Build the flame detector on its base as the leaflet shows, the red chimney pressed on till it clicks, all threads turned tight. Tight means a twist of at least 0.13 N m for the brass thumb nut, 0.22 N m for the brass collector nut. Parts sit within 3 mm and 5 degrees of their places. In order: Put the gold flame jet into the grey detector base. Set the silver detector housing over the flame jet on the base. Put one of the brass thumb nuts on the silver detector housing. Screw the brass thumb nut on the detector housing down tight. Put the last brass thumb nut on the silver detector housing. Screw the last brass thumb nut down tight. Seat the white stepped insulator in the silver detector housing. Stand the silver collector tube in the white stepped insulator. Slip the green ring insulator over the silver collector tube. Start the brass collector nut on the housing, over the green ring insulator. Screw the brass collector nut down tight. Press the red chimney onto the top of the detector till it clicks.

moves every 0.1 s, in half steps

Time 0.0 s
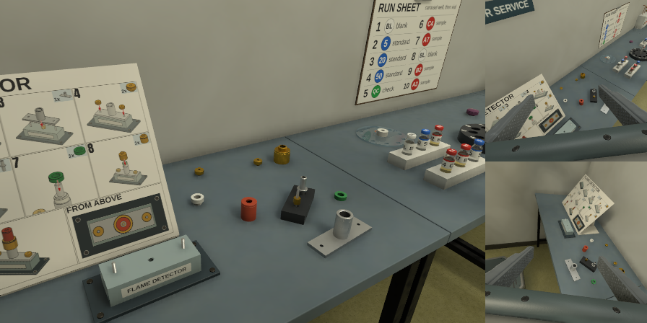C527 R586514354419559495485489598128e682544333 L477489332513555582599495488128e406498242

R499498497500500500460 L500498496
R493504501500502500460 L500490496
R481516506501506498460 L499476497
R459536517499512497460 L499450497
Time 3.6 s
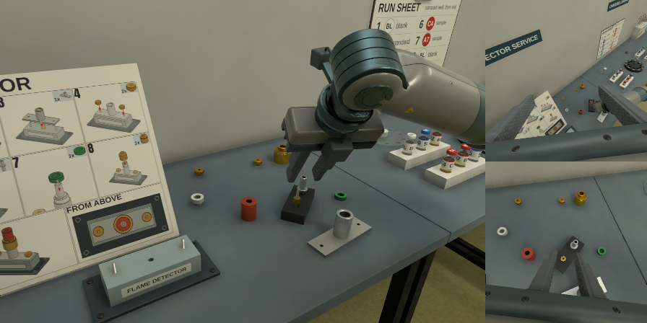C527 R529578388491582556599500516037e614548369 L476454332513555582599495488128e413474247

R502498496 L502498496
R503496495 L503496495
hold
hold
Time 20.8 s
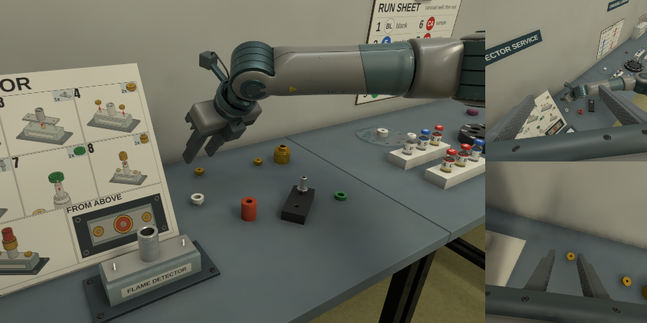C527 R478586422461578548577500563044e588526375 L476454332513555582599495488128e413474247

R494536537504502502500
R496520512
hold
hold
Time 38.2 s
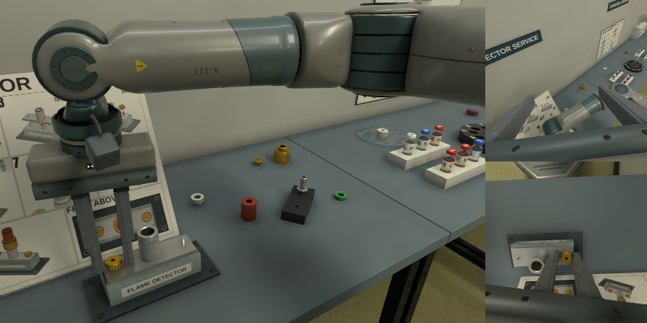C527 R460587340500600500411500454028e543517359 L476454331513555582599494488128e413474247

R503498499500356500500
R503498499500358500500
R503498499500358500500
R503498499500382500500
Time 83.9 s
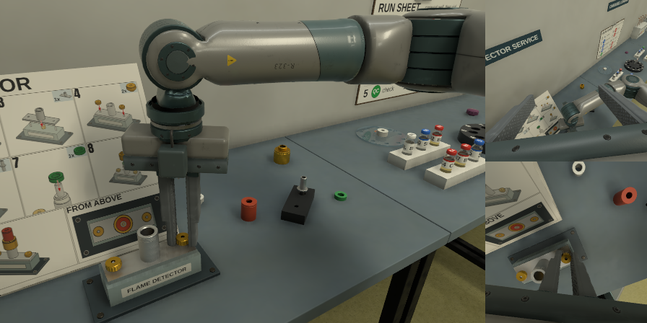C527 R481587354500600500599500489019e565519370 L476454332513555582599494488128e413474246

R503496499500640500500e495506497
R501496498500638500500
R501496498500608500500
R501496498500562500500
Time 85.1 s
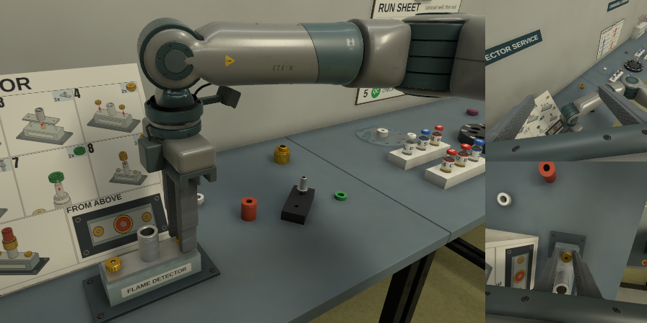C527 R480587353500600500554500416029e564520369 L476454332513555582599494488128e413473246

R503500499500466500500
R503498499500420500500
R503498499500382500500
R503498499500364500500
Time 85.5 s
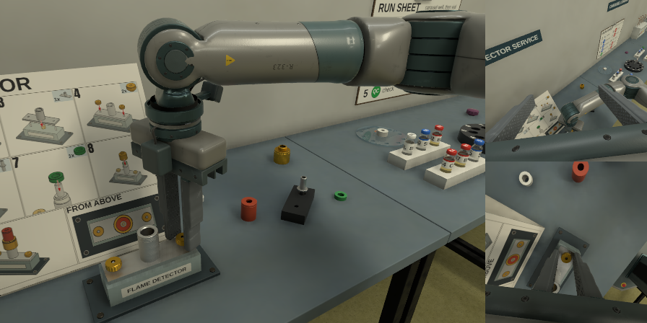C527 R481587354500600500586500449029e564520370 L476454332513555582599494488128e413474246

R504498497500360500500
R503498499500358500500
R501498498500358500500
R501498498500358500500
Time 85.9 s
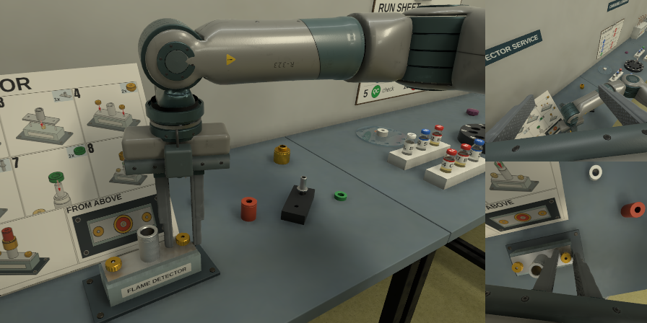C527 R481587354500600500596500530029e564518370 L476454332513555582599494488128e413473246

R501498498500356500500
R503498499500356500500
R503498499500356500500
R503498499500358500500
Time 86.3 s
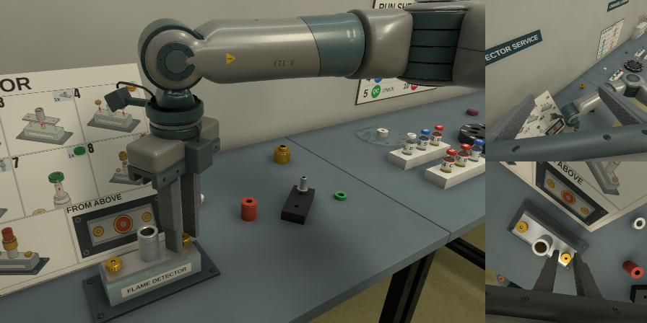C527 R481587354500600500541500591029e564517370 L476454332513555582599494488128e413473246

R503498499498358499500
R503498499498358499500
R501498498500358500500
R501498498499358502500
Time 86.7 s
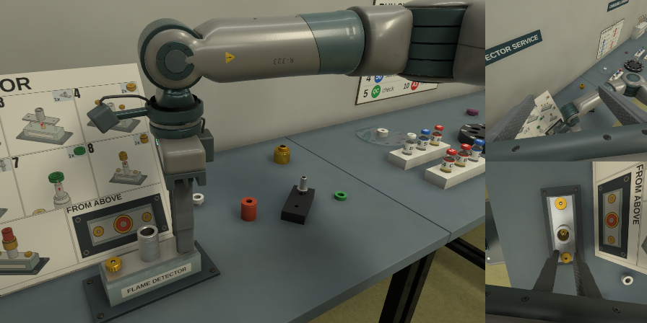C527 R481587353500600500459500591029e564515370 L476454332513555582599494488128e413473246

R503498499500358500500
R503498499500358500500
R503498499500356500500
R501498498500356500500
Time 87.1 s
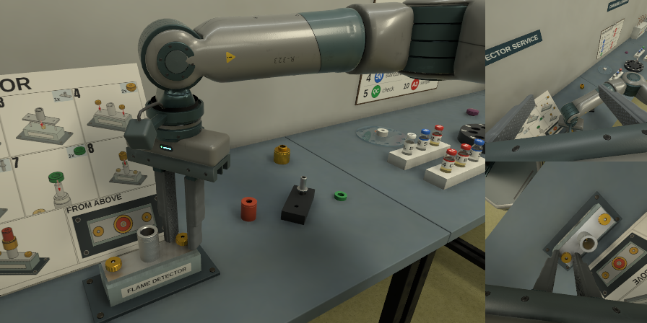C527 R481587354500600500404500530029e564515370 L476454332513555582599494488128e413473246

R501498498500356500500e498490499
R501498498500358500500
R503498499500358500500
R503498499500358500500
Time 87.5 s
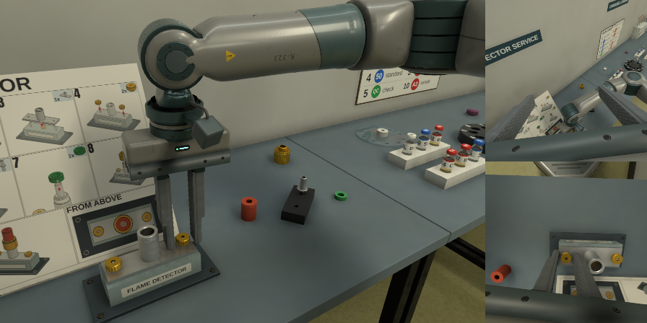C527 R481587354500600500414500448029e564513370 L476454331513555582599495488128e413473246

R503498499500358500500
R503498499500358500500
R503498499500390500500
R501498498500436500471
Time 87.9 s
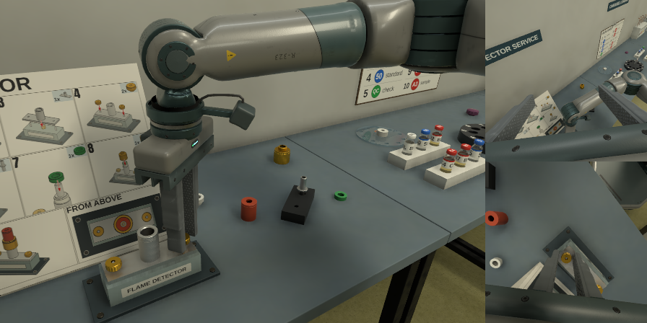C527 R481587354500600500473500404029e564512370 L476454332513555582599494488128e413473246

hold
hold
hold
R503498499500502500500
R503498499500534500500
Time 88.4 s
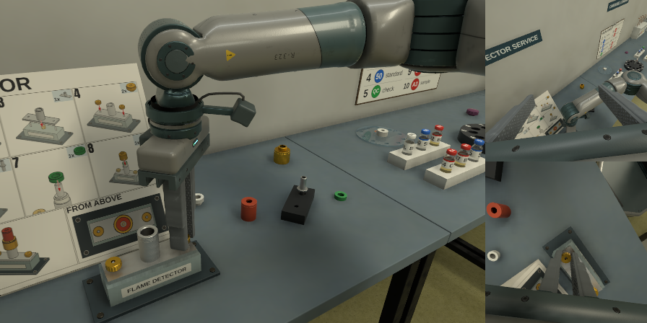C527 R481587353500600500478500402019e564512370 L476454332513555582599494488128e413473246

R503498499500580500500
R503498499500618500500
R503498499500636500500
R503498499500642500500
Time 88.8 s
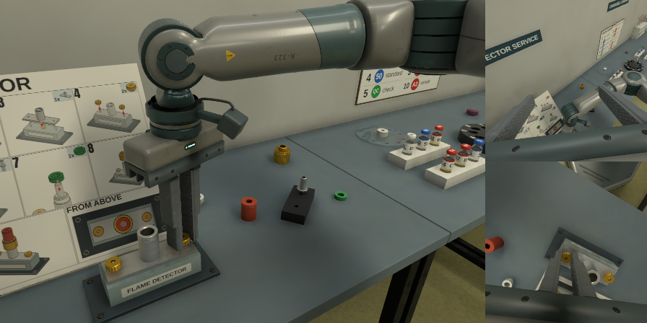C527 R481587353500600500429500429019e564513370 L476454332513555582599494488128e413473246

R503498499500644500500
R503498499500644500500e498504499
R503498499500642500500
R503498499500642500500
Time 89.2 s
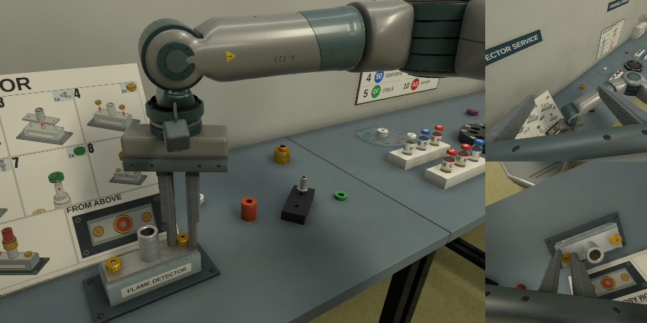C527 R481587353500600500400500496019e564514370 L476454332513555582599494488128e413473246

R503498499500642500500
R503498499500642500500
R503498499500644500500
R503498499500644500500
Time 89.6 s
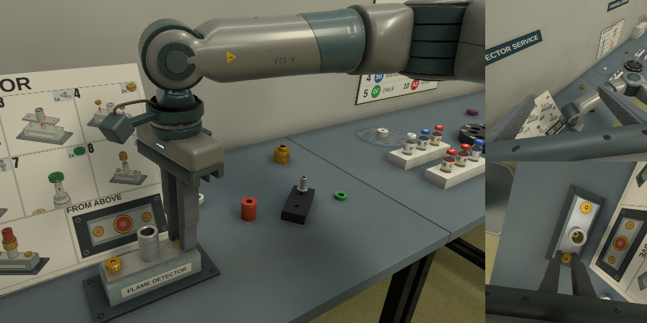C527 R481587353500600500430500572019e564515370 L476454332513555582599494488128e413473246

R503498499500644500500e498506499
R503498499500642500500
R503498499500642500500
R503498499500642500500
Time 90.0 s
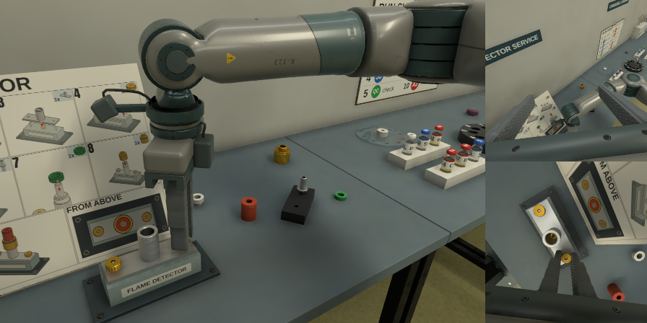C527 R481587354500600500518500598019e564516370 L476454332513555582599494488128e413474246

R503498499500644500500
R503498499500644500500
R503498499500642500500
R503496499500642500500e496504498
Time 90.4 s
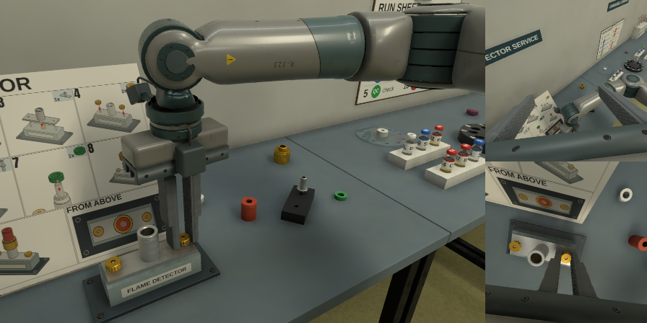C527 R481587354500600500586500551019e564518370 L476454332513555582599494488128e413473246

R503496499500642500500
R503496499500644500500
R503496499500644500500
R503496499500642500500
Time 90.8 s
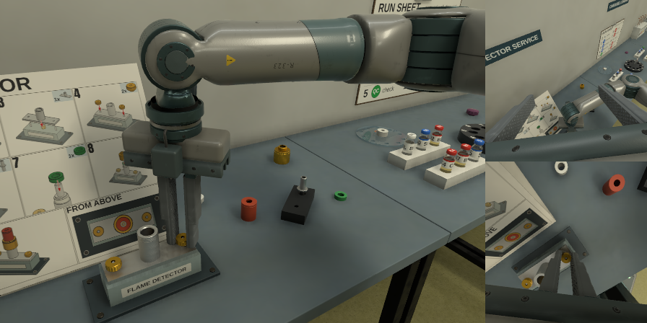C527 R481587354500600500595500470019e564519370 L476454332513555582599494488128e413473246

R503496499500640500500
R503496499500610500500
R503496499500564500500
hold
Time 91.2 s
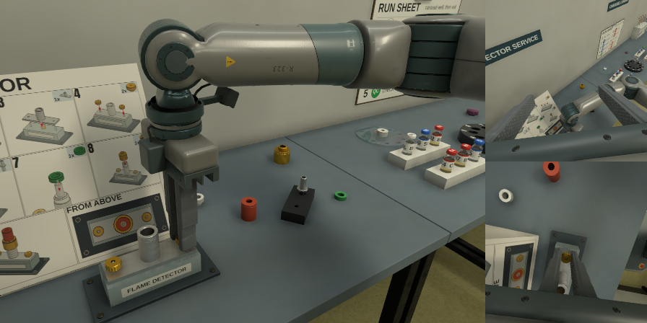C527 R481588354500600500555500417019e564521370 L476454332513555582599494488128e413473246

hold
hold
hold
hold
R503496499500500500510
